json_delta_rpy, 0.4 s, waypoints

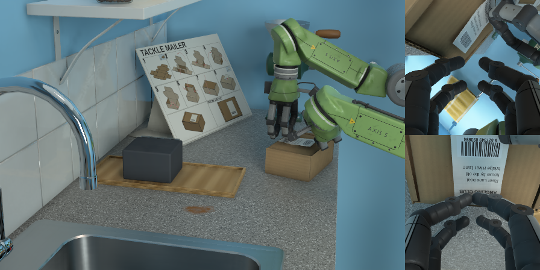R 487 -86 79, 2 0 -100, 2 100 0, 0, tips 18 -7 143, 18 7 143, -18 12 146, -18 -12 146. L 381 -56 114, 22 -87 -45, 60 -24 77, 17, tips 18 15 147, 18 -18 146, -18 -15 146, -18 16 147. Base. Camera 103 1332 532, 38 -88 -30, -92 -40 1

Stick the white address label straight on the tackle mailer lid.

{"right": {"position": {"x": -10.0, "y": 2.4, "z": 14.9}, "rotation": {"roll": -0.3, "pitch": -0.2, "yaw": -2.0}, "grip": 0.17, "thumb": {"thumb_x": 0.0, "thumb_y": -12.0, "thumb_z": 4.0}, "index": {"index_x": 0.0, "index_y": 12.7, "index_z": 4.3}, "middle": {"middle_x": 0.0, "middle_y": 6.0, "middle_z": 1.0}, "ring": {"ring_x": 0.0, "ring_y": -7.0, "ring_z": 1.1}}, "left": {"position": {"x": 15.6, "y": 24.4, "z": 17.4}, "rotation": {"roll": 3.6, "pitch": -17.0, "yaw": -8.7}, "grip": 0.30, "thumb": {"thumb_x": 0.0, "thumb_y": 12.4, "thumb_z": 0.0}, "index": {"index_x": 0.0, "index_y": -10.0, "index_z": 0.1}, "middle": {"middle_x": 0.0, "middle_y": -13.0, "middle_z": 0.0}, "ring": {"ring_x": 0.0, "ring_y": 12.1, "ring_z": -0.7}}}
